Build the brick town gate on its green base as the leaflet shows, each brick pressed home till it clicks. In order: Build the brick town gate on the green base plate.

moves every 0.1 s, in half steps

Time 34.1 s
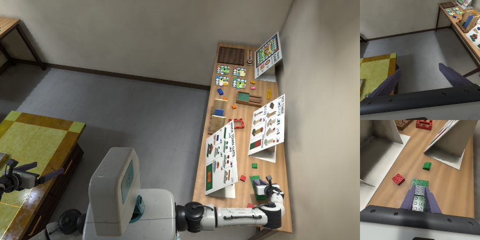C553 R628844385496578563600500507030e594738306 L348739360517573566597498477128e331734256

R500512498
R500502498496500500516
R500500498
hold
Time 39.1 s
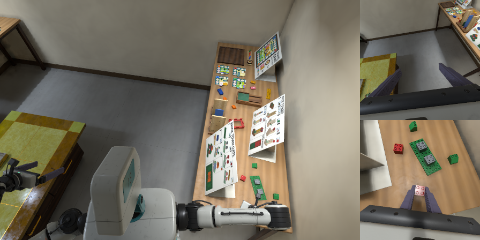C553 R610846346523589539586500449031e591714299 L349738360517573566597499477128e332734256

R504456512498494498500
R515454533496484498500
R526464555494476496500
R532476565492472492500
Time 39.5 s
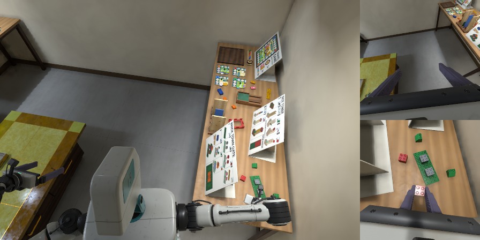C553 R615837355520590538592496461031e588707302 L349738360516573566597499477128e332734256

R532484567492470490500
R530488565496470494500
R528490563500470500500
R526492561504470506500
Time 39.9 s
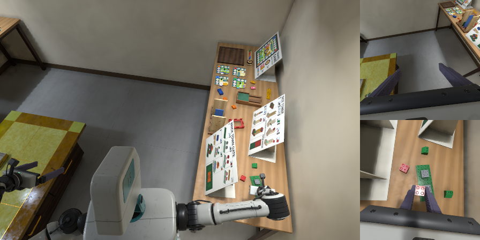C553 R621834369513591540598493484031e589709307 L349738360517573566597498477128e332734256

R524492559506470510500
R524496563506470510500
R526502563506474506500
R520516545504484504500
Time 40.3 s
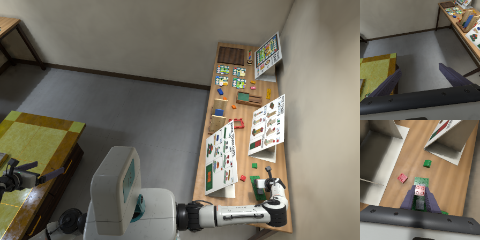C553 R627834382498589545600500504031e593724305 L349738360517573566597498477128e332734256

R511526526502492500500
R504520512
hold
hold
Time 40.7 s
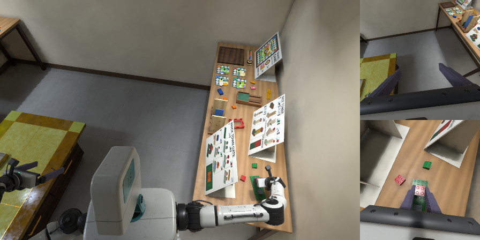C553 R628838385498589545600499507031e594730308 L349738360517573566597499477128e332734256

hold
R500500498500500502500
hold
hold
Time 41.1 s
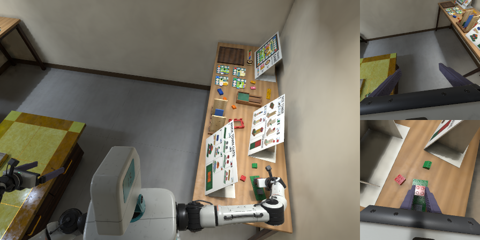C553 R628838384497589545600500507031e594730308 L349738360517573566597499477128e332734256

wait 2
R500504502
R502506502500498500500
R502508502
R500510502
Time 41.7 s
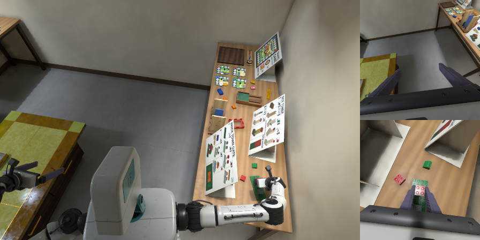C553 R628839385496589545600500508031e594731308 L349738360517573566597499477128e332734256

R500512500
R500516498
R500524498
R500528498
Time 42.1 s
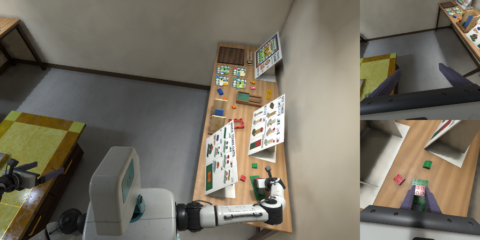C553 R628840385497589546600500507031e594733309 L349738360517573566597498477128e332734256

hold
R500526498
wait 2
R500512498
R500502498498500500515
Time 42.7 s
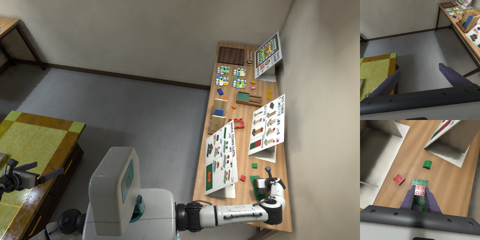C553 R628840385497589546600500507031e594733309 L349739360517573566597498477128e332734255

R500500498
hold
hold
hold
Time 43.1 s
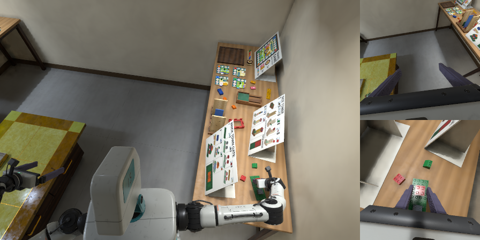C553 R628840384496589546600500507046e594732309 L349738360517573566597499477128e332734256

hold
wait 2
R502474496498504500504
R504446488496510500500
R507428476496520498500
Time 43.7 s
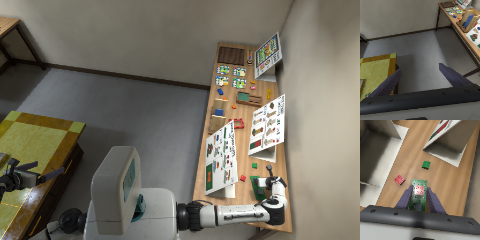C553 R628834383498590544600500504046e594727307 L349738360516573566597499477128e332734256

R509426466494530496500
R513430464492534496500
R513436464492534496500
R511440464494534494500
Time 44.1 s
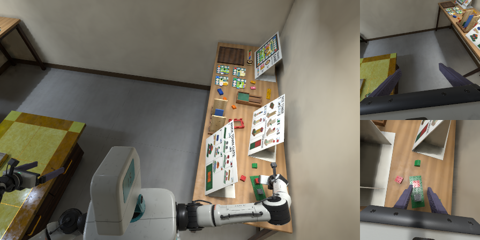C553 R631819376512591539598496479050e589708304 L349738360516573566597499477128e332734256

R511442466496536494500
R511444466498536494500
R511446466498534496500
R509446466500536498500
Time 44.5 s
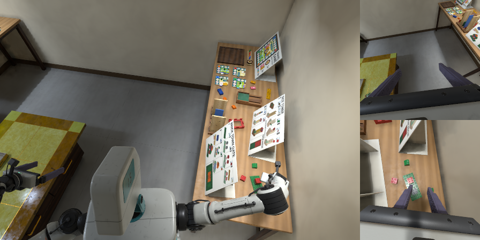C553 R633806368525591532588491454050e580691308 L349738360516573566597499477128e332734256

R509444464502536498500
R511444462502536500500
R511444462504536500500
R511442462504534500500
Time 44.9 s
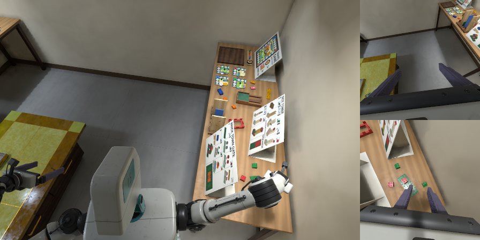C553 R635794360534590526572492431050e570680310 L349738360516573566597499477128e332734256

R511442462504534498500
R507448468504530498500e465472485
R505456472504524498500e486488446
R507460472504520498500e501502420
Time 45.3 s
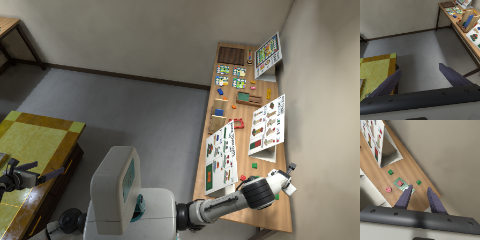C553 R637782352541589520555494417050e563674305 L349738360517573566597498477128e332734256

R511450466504524496500e504514398
R513434458504530494500e506530380
R513432458504526494500e506540390
R511446464504516496500e505538418
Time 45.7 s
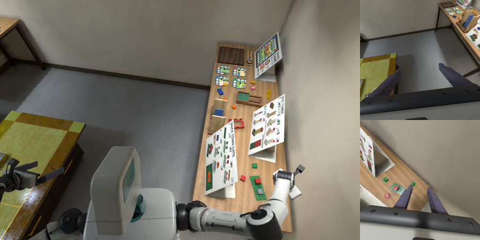C553 R639769344547587515538496408050e564679281 L349738360517573566597498477128e332734256

R507470478e502526454
R504488494e501510484
Re502502500
hold
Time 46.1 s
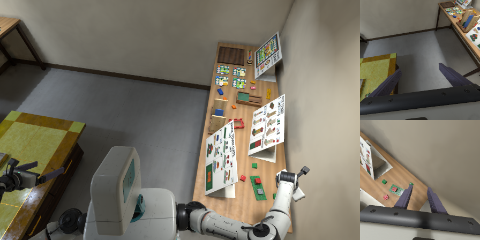C553 R640765341548586515536496407050e564683274 L349738360517573566597498477128e332734256

hold
hold
B500500503
B500500514
B500500531
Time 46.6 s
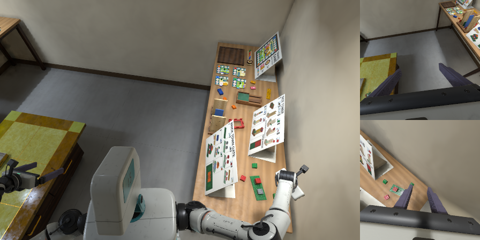C553 R639765344548586515537496407050e565683276 L348738358515573566598499479128e332734254

R498500502 L498500498 B500500547
B500500555
R498500502 B500500555
B500500546
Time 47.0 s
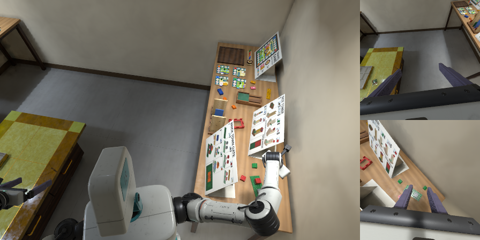C553 R628765372545586523551496414050e565682294 L338738340505573568600499494128e339734234

B500500531
R502500498
R503500496 L502500502 B503500499
B509500494
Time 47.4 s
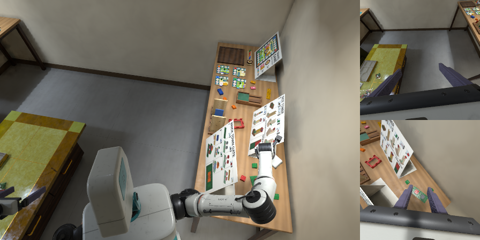C553 R623765381544586525556496417050e565682300 L336738334501573568600498500128e342734229

B515500492
B521500489
B526500486
B531499484
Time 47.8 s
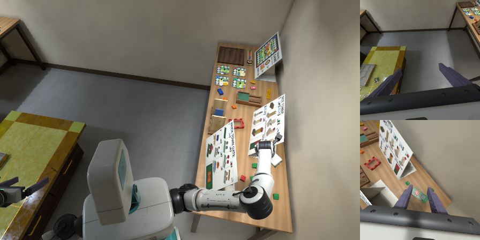C553 R624765384544586524553496415050e563683304 L335738347504573568600499496128e338734241

B536499482
B542499479
R502500500 B546499476
B550499473
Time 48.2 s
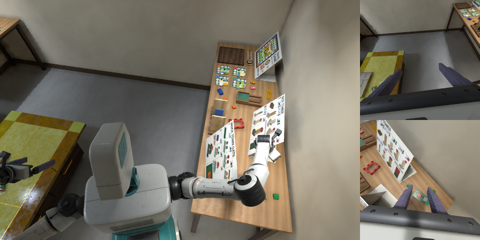C553 R626765390546586521547496412050e559683315 L335738372508573568599499490128e331734266

L502500502 B554499471
B558498470
B562498468
R500502500 B565498466
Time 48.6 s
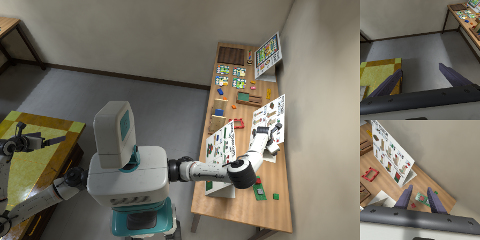C553 R629765399548586517539496408050e555683330 L337738408514573567598498481128e323734303

B567498465
B569498464
B570498463
B571497462
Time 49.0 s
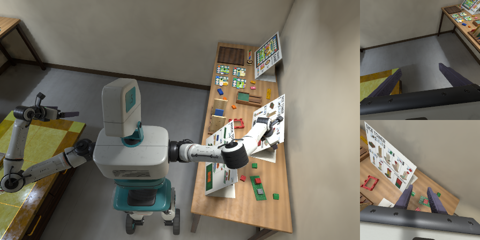C553 R633765409549586511529496404050e552683348 L345738450522573565595498470128e319734347

R500500500500502500500 B572497462
B573497462
B573498462
B572498462
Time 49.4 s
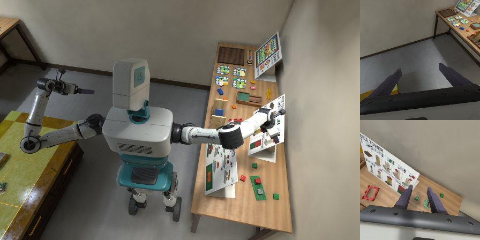C553 R639765419550586505516496401050e552682368 L357738494529573562591498459128e320734394

B570498463
B569497464
B567498465
B564498466
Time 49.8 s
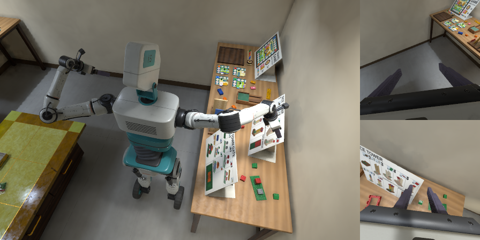C553 R645765427550586499505496400050e553682387 L374738534536573558586498449128e326734439

R500500500 B561498468
B558498470
B555499471
B551499473
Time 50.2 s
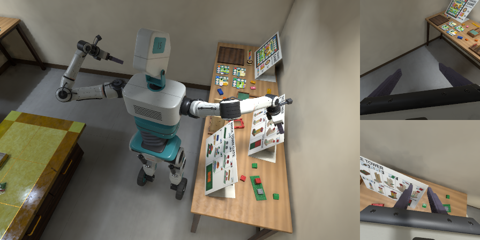C553 R652765434550586494496496400050e556682403 L392738566541573554581498441128e335734476

B546499476
B541499478
B537499481
R500500500 B532500483
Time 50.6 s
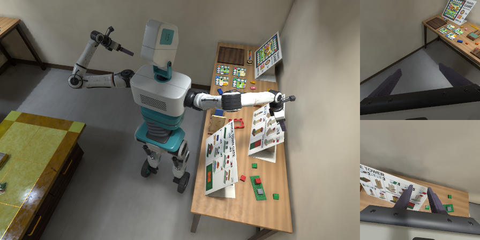C553 R657765439550586491489496401050e559682414 L407738588545573551577498436128e344734502

R501500502 L497500499 B526500486
B520500489
B515500493
B510500495
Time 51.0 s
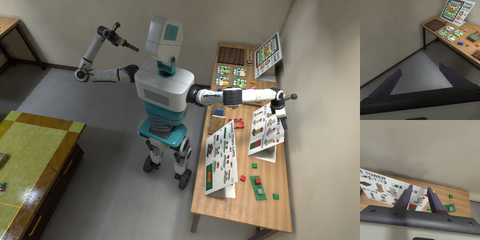C553 R660765441549586489485496401050e561682420 L414738598546573550574499433128e349734515

hold
hold
hold
hold
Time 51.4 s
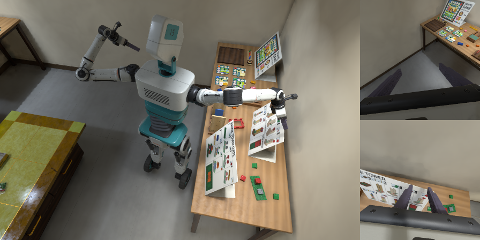C553 R660765441549586489485496401050e562682420 L415738599547573550574499433128e349734516

hold
R490478487501504502500e485520472
R475456471504510502500e471542445
R460442454505520504500e467556438
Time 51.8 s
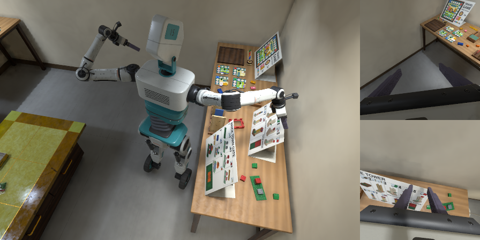C553 R657760438548587488482497402050e558687414 L415738600547573550574498433128e349734517

R451440443507530508500e472562442
R447454436509536506500e477564451
R445472433509538506500e480562459
R445496435506538506500e484566463
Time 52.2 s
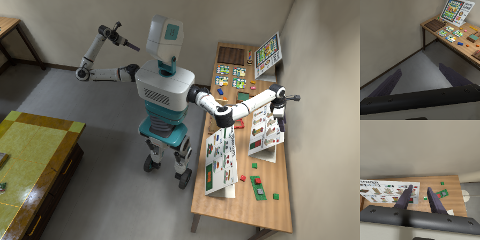C553 R646750425541590483458502409050e552701403 L415738599547573550574498433128e349734517

R448516438505538504500e487568466
R455536445505538504500e490576468
R459550452505538501500e492578475
R467558461506538499500e492580479
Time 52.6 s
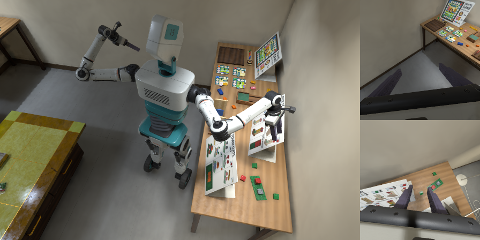C553 R636757413534591477434506425050e549718395 L415738599547573550574499433128e349734517

R473562467505538497500e495582484
R477564474505536497500e502582492
R479566477505536497500e502584496 Le499502503
R480566479505538497500e507584503
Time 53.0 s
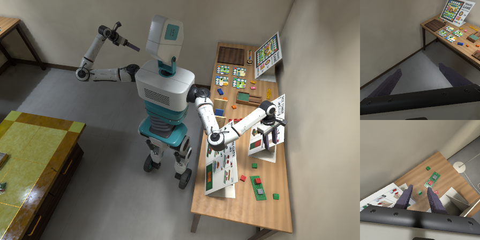C553 R631771407530592473416511446050e548736393 L415738599547573550574498433128e349734517

R483566480504538500500e510584508
R485568483503536501500e509572511
R485568486502536503500e507558512
R483566487500538504500e508534509
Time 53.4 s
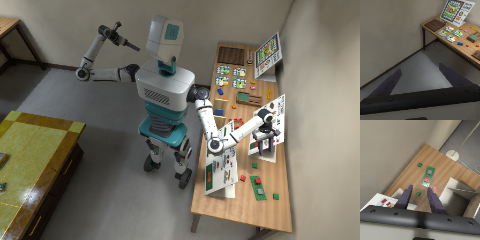C553 R627786403521592468405512472050e550753395 L415738599547573550574498433128e349734517

R486566488499538505500e504494500
R486564488496536509500e508464493
R486564488495534510500e519456496
R484564489495534510500e525456499
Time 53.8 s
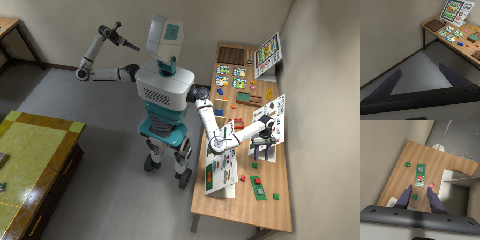C553 R624801400506592462400506500050e552748395 L415738599547573550574498433128e349734517

R484566489493534511500e535460504
R484568489492534510500e543466509
R484572489489534509500e548468513
R479578485488534507500e544484515
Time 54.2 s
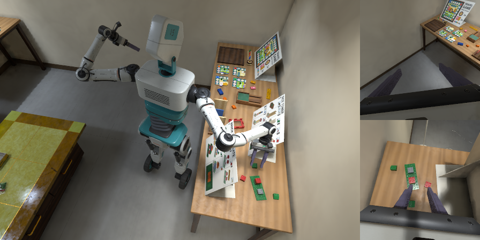C553 R620816397487589456403499526050e562740397 L415738599547573550574499433128e349734517

R472580482489532504500
R456568473492528502500
R440552466493520500500
R446542472
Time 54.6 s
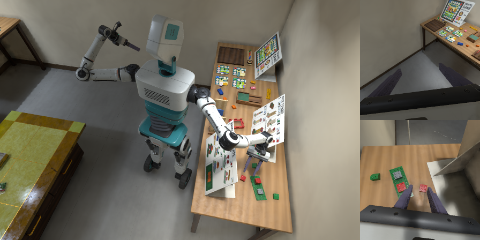C553 R610831391475585453411499546050e564742398 L415738599547573550574499433128e349734517

R465536484499502498500
R487522494
R497508499
hold
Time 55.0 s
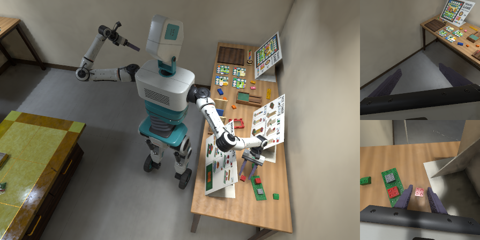C553 R606836389475585453412500547050e561743397 L415738599547573550574499433128e349734517

hold
R498514501e501514502
R497530502
R498536501
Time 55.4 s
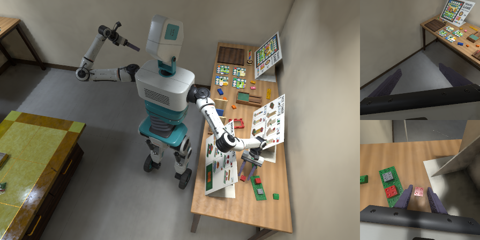C553 R605841389475585453412500547050e561745397 L415738599547573550574499433128e349734517

R501534502
R501528502
R500520500
R500510500
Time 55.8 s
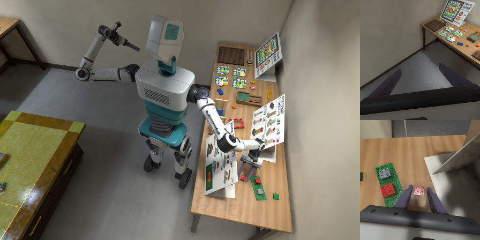C553 R605846389475585453412500547050e563747398 L415738599547573550574498433128e349734517

hold
R500500500
R500500500500500500460
R500500500500500500460
R500500500500500500460
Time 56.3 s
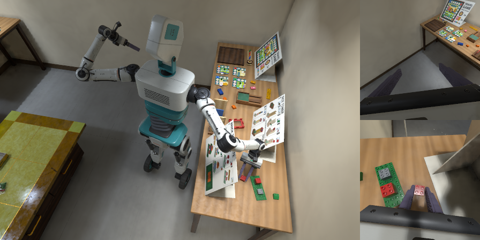C553 R605846389475585453412500547031e564748398 L415738599547573550574499433128e349734517

R500500500500500500465
hold
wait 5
R502474499500498500500
R503448498502492499500e476474487
